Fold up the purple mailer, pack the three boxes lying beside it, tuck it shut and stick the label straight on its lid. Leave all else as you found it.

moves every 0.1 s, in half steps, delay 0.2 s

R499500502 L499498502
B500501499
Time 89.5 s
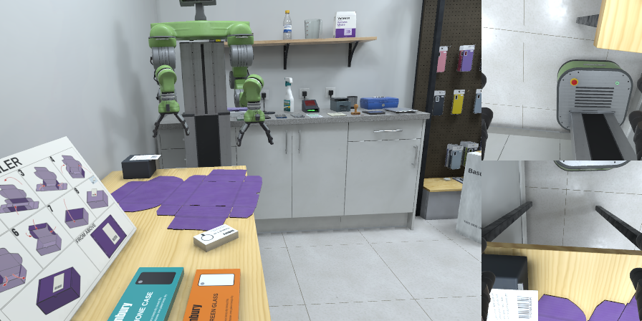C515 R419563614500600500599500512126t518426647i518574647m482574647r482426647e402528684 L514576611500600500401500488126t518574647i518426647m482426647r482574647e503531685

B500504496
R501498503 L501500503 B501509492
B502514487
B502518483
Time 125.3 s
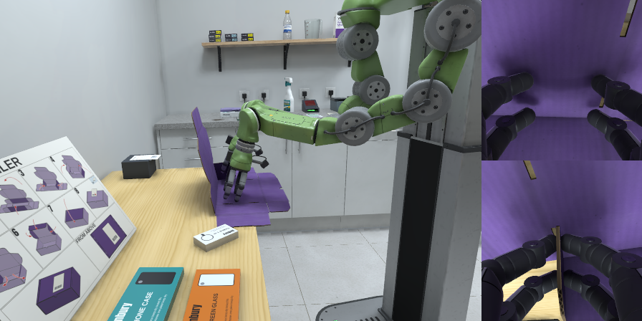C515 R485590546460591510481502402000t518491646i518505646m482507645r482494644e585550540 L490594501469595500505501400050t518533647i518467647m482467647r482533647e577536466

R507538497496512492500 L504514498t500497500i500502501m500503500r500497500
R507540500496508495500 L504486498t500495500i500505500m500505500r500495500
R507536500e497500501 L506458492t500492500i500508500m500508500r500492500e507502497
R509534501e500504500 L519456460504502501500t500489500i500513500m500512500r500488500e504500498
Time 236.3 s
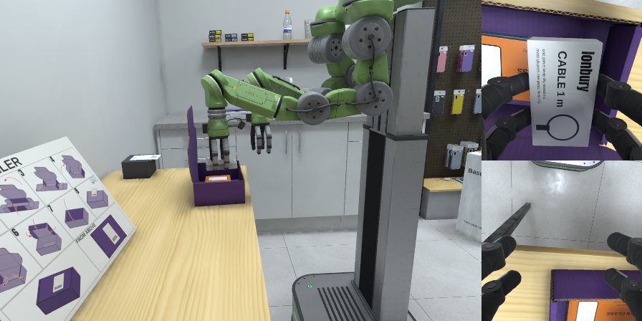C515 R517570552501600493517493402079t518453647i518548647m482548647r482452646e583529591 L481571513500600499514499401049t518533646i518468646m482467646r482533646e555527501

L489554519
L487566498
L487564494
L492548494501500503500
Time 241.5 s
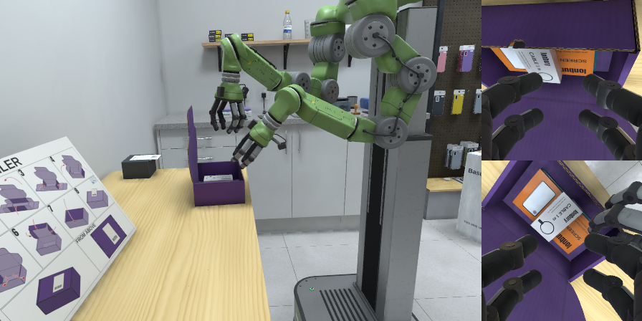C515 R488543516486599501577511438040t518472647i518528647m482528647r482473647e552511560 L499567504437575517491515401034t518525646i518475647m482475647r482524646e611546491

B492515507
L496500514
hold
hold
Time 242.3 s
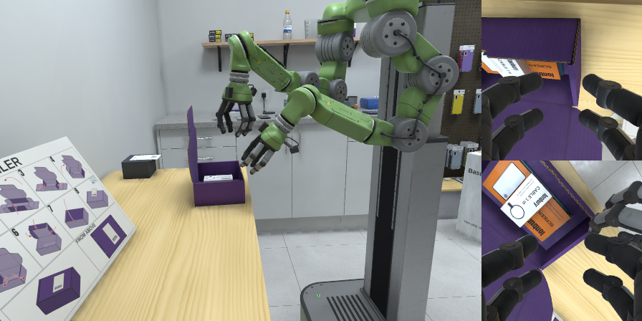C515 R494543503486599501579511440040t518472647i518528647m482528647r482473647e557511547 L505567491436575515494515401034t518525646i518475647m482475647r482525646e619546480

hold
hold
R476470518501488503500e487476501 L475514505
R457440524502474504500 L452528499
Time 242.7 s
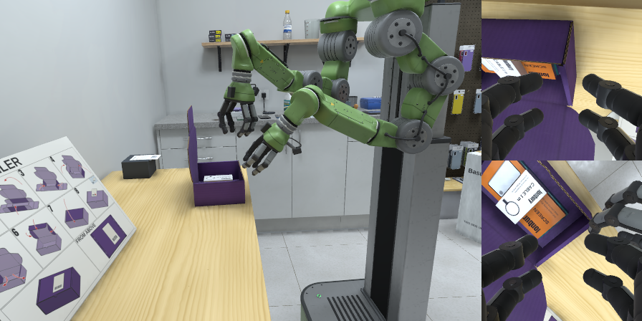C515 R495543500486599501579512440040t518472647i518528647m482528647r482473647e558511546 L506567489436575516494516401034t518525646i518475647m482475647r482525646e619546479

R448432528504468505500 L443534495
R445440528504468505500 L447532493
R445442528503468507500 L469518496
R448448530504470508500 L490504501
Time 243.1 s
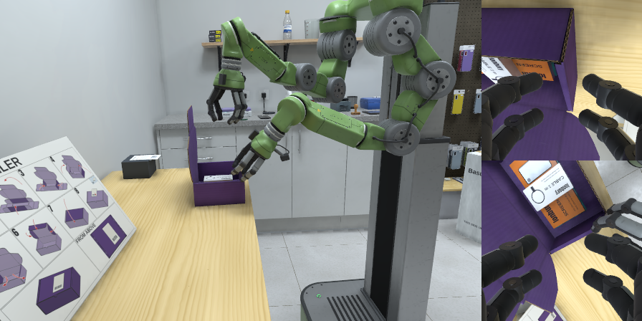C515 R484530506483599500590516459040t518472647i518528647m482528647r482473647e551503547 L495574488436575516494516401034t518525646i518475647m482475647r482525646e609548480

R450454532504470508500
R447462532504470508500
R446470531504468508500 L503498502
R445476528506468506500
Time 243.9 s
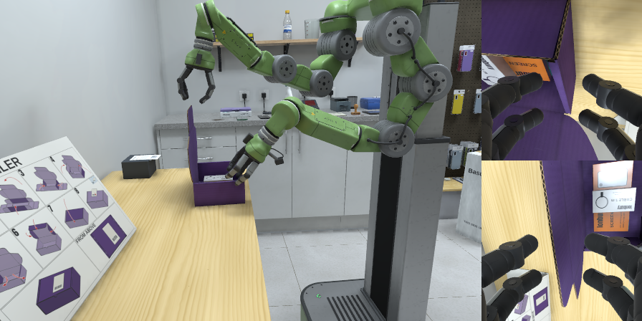C515 R459517518475597498597525505040t518472647i518528647m482528647r482473647e534498548 L493575488436575515494515401034t518525646i518475647m482475647r482525646e608548480

hold
hold
hold
hold
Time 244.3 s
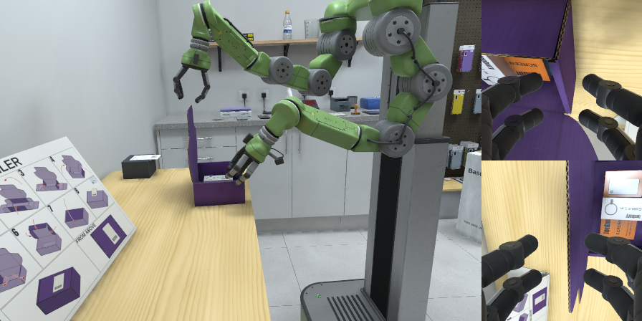C515 R458516519473596497596527507040t518472647i518528647m482528647r482473647e533498549 L494575488436575515494515401034t518525646i518475647m482475647r482525646e608548480

L500500500
R503498499 L500500500
R503498499
hold
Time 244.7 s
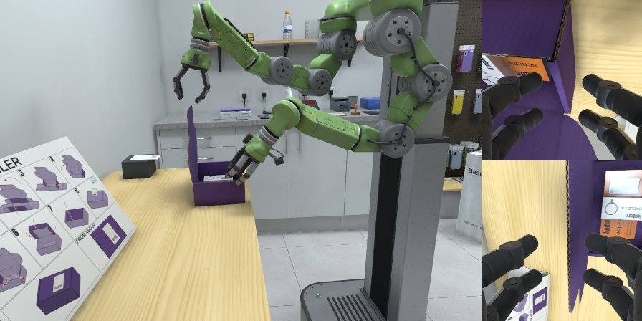C515 R458516519473596497596527507040t518472647i518528647m482528647r482473647e533498549 L493575488436575516494516401034t518525646i518475647m482475647r482525646e608548480

hold
R506518502499500504500 L485514504
R508538503499500509500t500503500i500497500m500497500r500504500e520542506 L469530506t500498500i500503500m500503500r500498500
R503546502499500504500t500505500i500495500m500495500r500506500e514536504 L467534507t500495500i500505500m500505500r500495500e481506499
R497540501499500497500t500505500i500495500e501520503 L471532507i500505500m500505500e474504499
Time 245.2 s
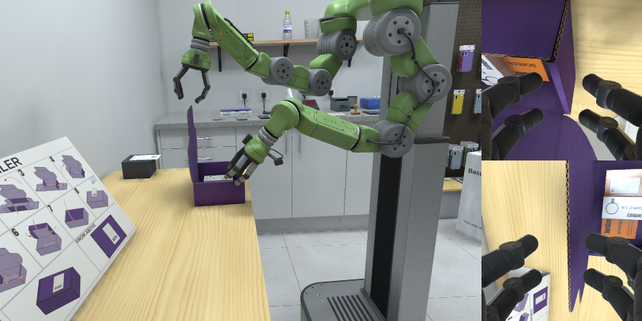C515 R459519519471596497595529507040t518472647i518528647m482528647r482473647e535503549 L491577489436575516494516401034t518525646i518475647m482475647r482525646e605550480

R496538499502500494500t500505500i500495500m500495500r500506500e494504501 L473530508t500495500i500505500m500505500r500495500e474508499
R497536501502500494500t500505500i500495500m500495500e491514499 L477530509t500499500i500501500m500501500r500499500e486506500
R500518500t500504500i500495500m500495500 L487516506t500496499i500507498m500507498r500494498
R503504502498500499500t500503499i500495499m500495499r500506498 Lt500498500i500502500m500502500r500498500
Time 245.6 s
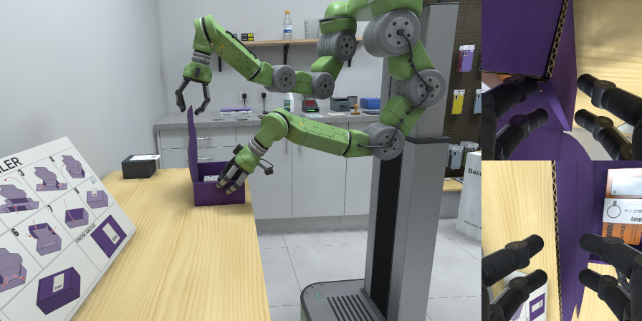C515 R458528519473596498596527508028t518479647i518522647m482522647r482479647e535507549 L484585490436575516494516401022t518519646i518481647m482481647r482519646e600550480

Rt500501500i500498500m500498500r500501500 Lt500497499i500505498m500505498r500495498
R503498502t500503499i500496499m500496499r500505498 Lt500493498i500510497m500510497r500490497
Rt500507498i500490497m500490497r500510497 L502500501t500489496i500517494m500516494r500483494
Rt500503500i500496500m500496500r500504500 Lt500489496i500516494m500515494r500483494
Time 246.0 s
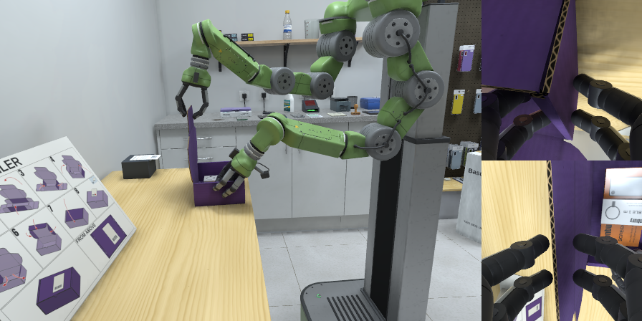C515 R458530519474597497596526507020t518482646i518518646m482518646r482484646e535507550 L483586490436575516494515401017t518517646i518484646m482484646r482517646e600550480

Rt500502501i500498501m500498501r500502501 Lr500485494
Rt500501502i500499502m500499502r500501502
Rt500503501i500497501m500497501r500503501
Rt500505500i500496500m500496500r500504500 L503498502500500500500
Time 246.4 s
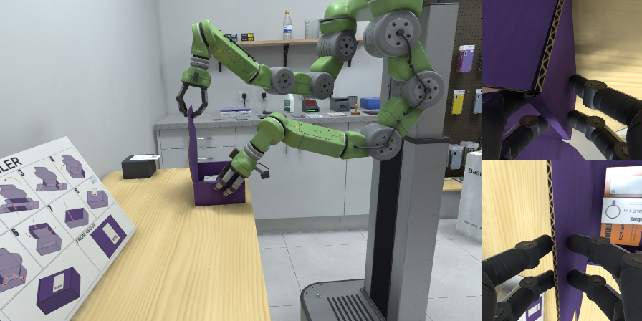C515 R458530519474597497596526507010t518486646i518513646m482513646r482488646e535507549 L483586490436575515494516401005t518512644i518490644m482491644r482512645e600550480

Rt500506500i500495500m500495500r500505500
Rt500505500i500495500m500495500r500505500
Ri500499500m500499500r500501500
Rt500505497i500491496m500491496r500508496
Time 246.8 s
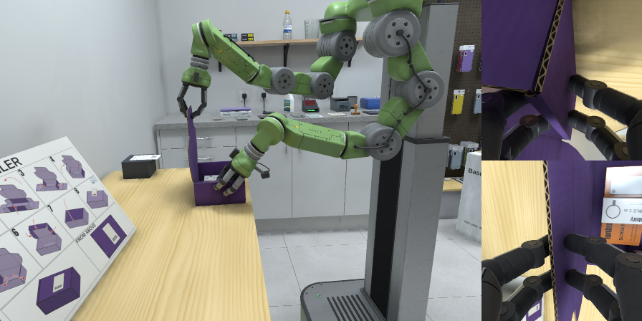C515 R458530519474597497596526507002t518492647i518509647m482510647r482492647e535507550 L483586491436575515495516401005t518512644i518490644m482491644r482512645e600550480

R503500502t500510494i500484491m500484491r500515491
Rt500513492i500480489m500480489r500520489
Rr500519490
Rt500512494i500482491m500482491
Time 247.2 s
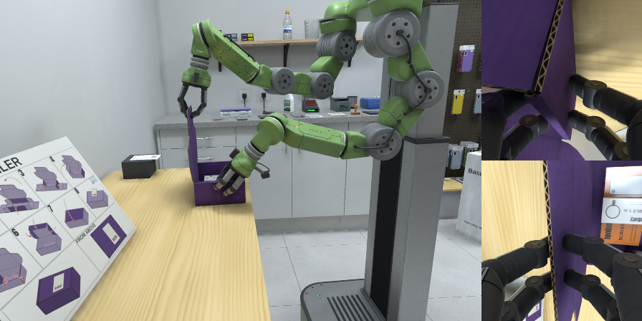C515 R458530519474597497596526507000t518493646i518507646m482508646r482493646e535507550 L483586491436575515495516401005t518512644i518490644m482490644r482512645e600550480

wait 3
R503498502501500503500
R509500501498500513500
R513502502498500525500
R518502502497500529500
R519504503499500531500
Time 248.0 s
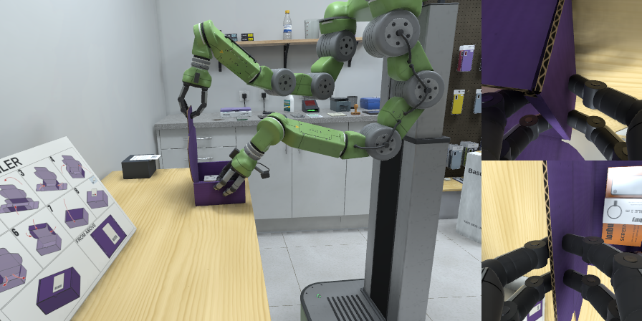C515 R458530519468595497594532507000t518493646i518507646m482507646r482493646e538513550 L483586491436575515495516401005t518512644i518490644m482490644r482512645e600550480

R518506502499500531500
R516510501499500531500
R515512503497500529500
R515512503497500529500
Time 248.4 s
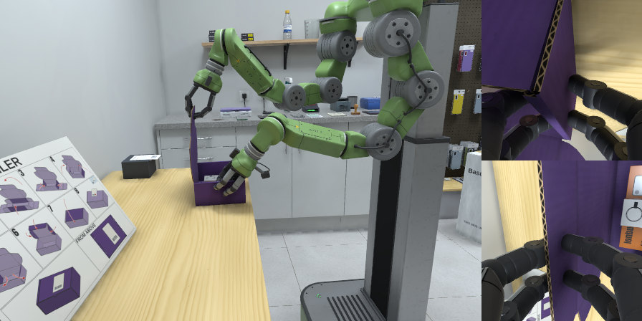C515 R461531519448585495585553507000t518492646i518507646m482507646r482493646e548527552 L483586491436575515495516401005t518512644i518490644m482490644r482512645e600550480

R513514502498500528500
R513514502499502523500i500484492m500484492
R511514502498502521500
R511516502498500521500
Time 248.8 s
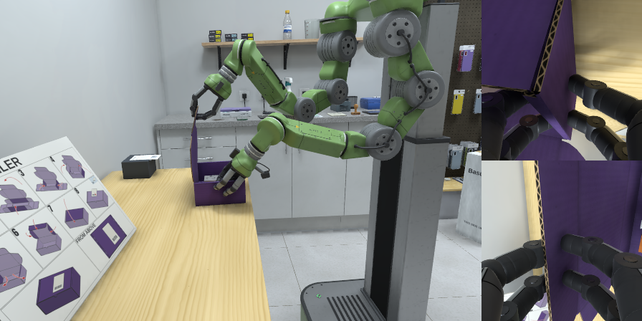C515 R464531519431572494572569506000t518492646i518507645m482507645r482492646e557538554 L483586491436575515495516401005t518512644i518490644m482490644r482512645e599550480

R506518502500500522500
R502520501498500521500
R499522502499500519500
R497526501499502519500
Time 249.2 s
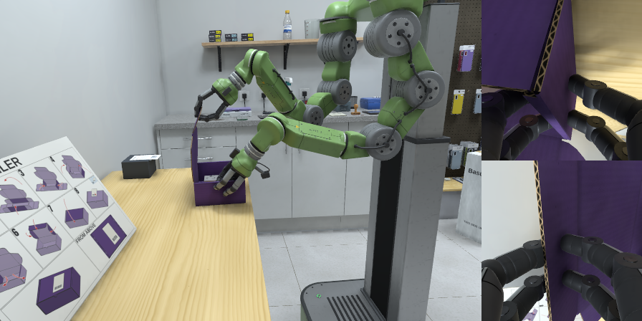C515 R466532519421561493561579505000t518492646i518506645m482507645r482492646e565544558 L483586491436575515495516401005t518512644i518490644m482490644r482512645e599550480

R497528501499502519500t500514493i500485493m500485493r500521489
R497532501499500519500
R497534501499500519500
R497534501500500522500
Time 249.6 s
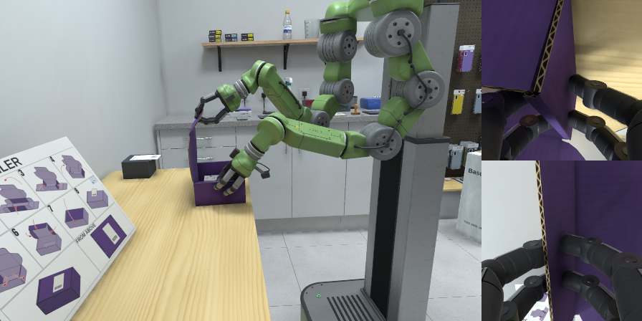C515 R466534519413548492548588503000t518492646i518506645m482506645r482492646e571550561 L483586491436575515495516401005t518512644i518490644m482490644r482512645e599550480

R497534501500500522500
R497532501498500521500
R497534501497500522500
R497534501499502523500
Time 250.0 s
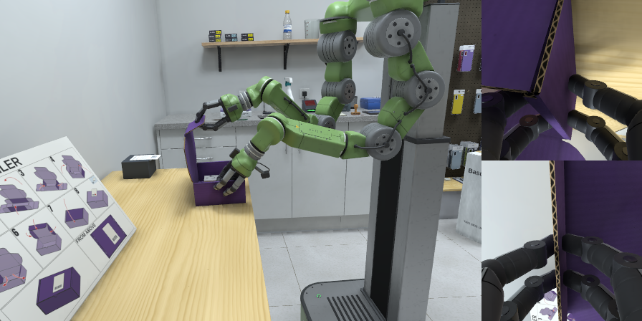C515 R465538519406533492533594502000t518493646i518506646m482507645r482493646e578555566 L483586491436575515495516401005t518512644i518490644m482490644r482512645e599550480

R497534501499502526500
R496534502499500526500
R496534502498500528500i500483491m500484492r500519490
R496534502498500528500
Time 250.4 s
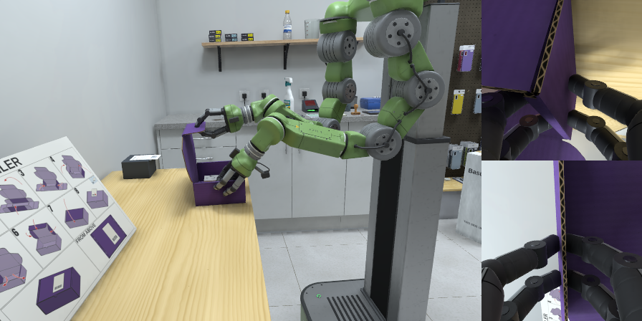C515 R464543519401514492514599500000t518493645i518507646m482507646r482494645e584558570 L483586491436575515495516401005t518512644i518490644m482490644r482512645e599550480

R496536502497500529500
R496536502498502532500
R496536502499502533500
R497532501499500531500 Lt500495498i500510495m500509496r500489495
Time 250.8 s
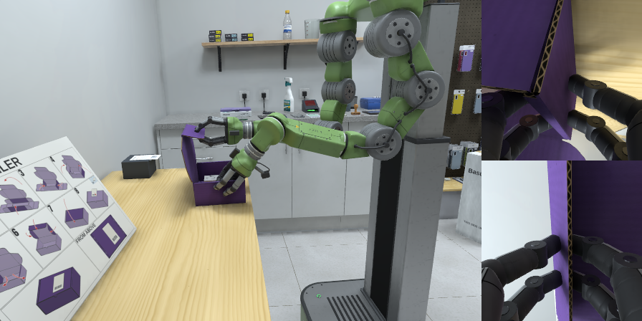C515 R463547519401491492492600498000t518494645i518507646m482508646r482494645e586561572 L483586491436575515495516401005t518512644i518490644m482490644r482512645e599550480

R502518501499500509500 Lt500498500i500504499m500503499r500496499
R505500503500500486500 Lt500501500i500499500m500499500r500501500
R508490503503500473500i500481490m500482491r500518491 Lt500501500i500499500m500499500r500501500
R511486502504500472500t500509496i500485493m500486494r500514494 L500500500t500502500i500498500m500498500r500502500
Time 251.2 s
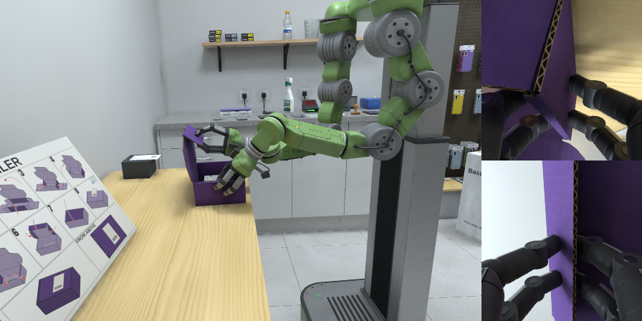C515 R463549519403477493477597497000t518494645i518508647m482508646r482494645e585562572 L483586491436575515495516401006t518512645i518490645m482490644r482513645e600550480

R509486501502500475500t500503499i500495498m500495498r500505498
R509484501501500477500t500499500i500501500m500501500r500499500
R509482501503500478500t500499500i500501500m500501500r500499500
R511480502503500478500t500501500i500499500m500499500r500501500
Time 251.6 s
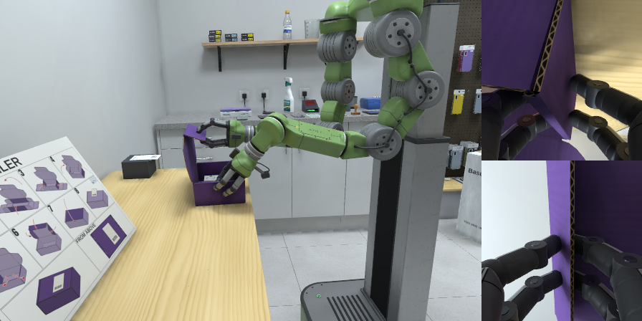C515 R465546519400495492495600499000t518493646i518508647m482508647r482493645e587560572 L483586491436575515495516401011t518514645i518487645m482488644r482514645e599550480

R512474503501500477500t500500499i500500499m500500499r500501500
R515470503502500475500t500498499i500502499m500502499r500499499 Lt500501500i500497500m500498500r500501500
R514476500502500479500t500491500i500510499m500509499r500491500
R519482501500500486500t500489501i500511500m500511500r500487500 L507494500
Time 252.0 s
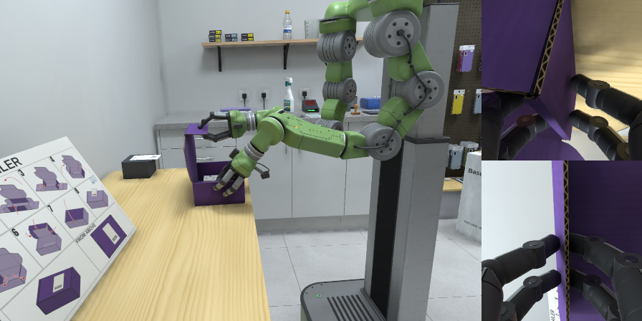C515 R467542520401513492513599501002t518492646i518509647m482509646r482492646e585558571 L483586490436575515494516401011t518514645i518487645m482487644r482515645e599550480

R548480503500500493500t500492501i500508500m500508500r500487501 L531466494t500502501i500497501m500497501r500502501
R578478506m500503501r500495501 L550440490t500503501m500496502r500503501
R560484507r500500501 L541452493i500498501
R524494504 Li500499501
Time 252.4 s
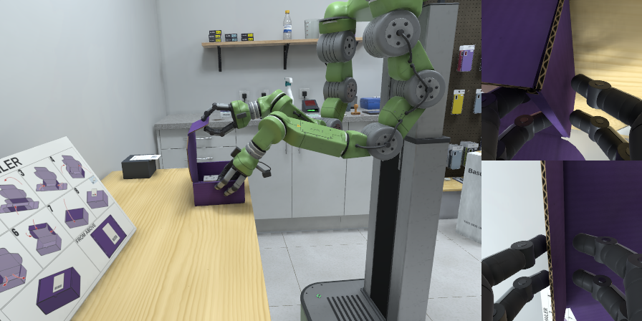C515 R475538520403522492522598502022t518481646i518519646m482519646r482480646e589557573 L487582489436575515495516401017t518516646i518483645m482485645r482516646e604549480

L501498498
hold
hold
Lm500499500
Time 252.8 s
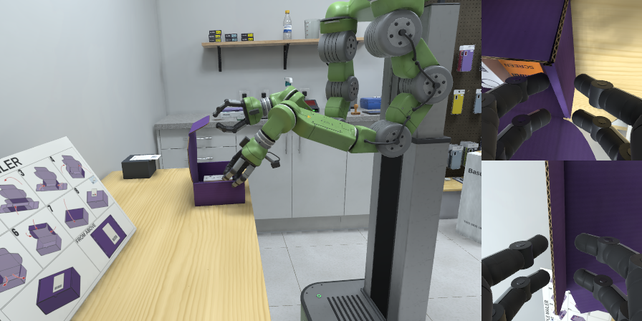C515 R480536521403522492522598501022t518481646i518519646m482519647r482481647e590557574 L490578489436575515494516401021t518518646i518481647m482482646r482518646e605548480

R504496527494498494500t500494500i500506500m500506500r500494500 L501492496496504495500t500506501i500495500m500493501r500506501
R502492569487492484500 L493480486489512483500t500507501i500494500r500507501
R494492595481486478500 L484472477482520476500m500494500
R489496599481486475500 L481470475481524475500r500503500e416480497
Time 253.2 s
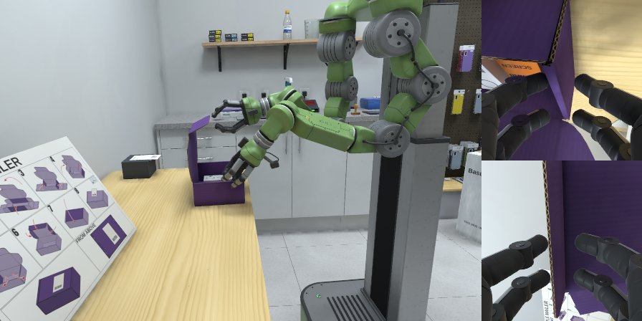C515 R480537524404525490525597499028t518478646i518522646m482521647r482479647e592557577 L490577488439577515493514401026t518521647i518479647m482479647r482521646e601547479

R485502594480486472500e500492500 L480470472482526476500e416476492
R482508584480488472500e477498492 L478470471483528479500e419470492
R476514575480488472500 L478470471483530482500
R472516570481488471500 L478468471484532484500
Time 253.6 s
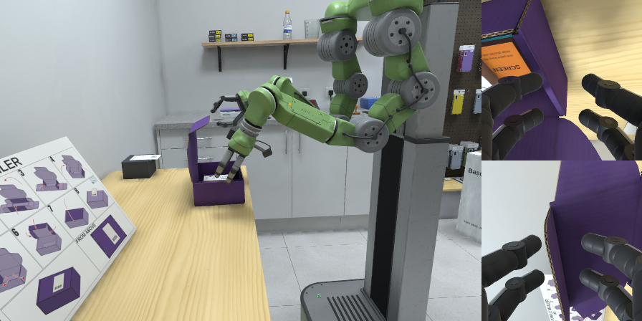C515 R478537543410538477541591490034t518475646i518525646m482525647r482475647e595555578 L486572483454588514479504402034t518525647i518475647m482475646r482525647e587544479

R467522567481490471500 L478470471485532490500
R461528563481490471500 L477470473487534494500
R455534557484490470500 L478474476488536499500
R452538550485490468500 L475476476491536506500
